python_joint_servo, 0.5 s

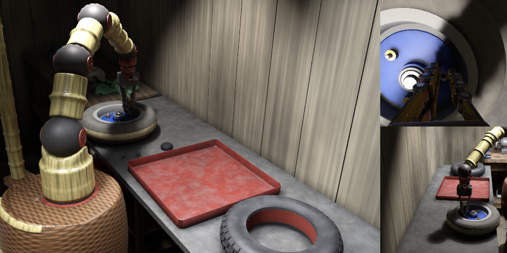R joints -30 31 24 68 0 56 -39, 633 353 110, 0 0 -100, 93 -36 0, 16. Torso joints 250. Base. Camera -600 -960 849, 72 55 -42, 62 -78 3
arm.servo_j([-0.528, 0.550, 0.414, 1.192, 0.000, 0.983, -0.673])
arm.gripper.move(0.016)
torso.move(0.250)
base.move(0.000, 0.000, 0.000)

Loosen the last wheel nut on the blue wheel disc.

arm.servo_j([-0.529, 0.551, 0.412, 1.190, -0.003, 0.985, -1.847])
arm.gripper.move(0.000)
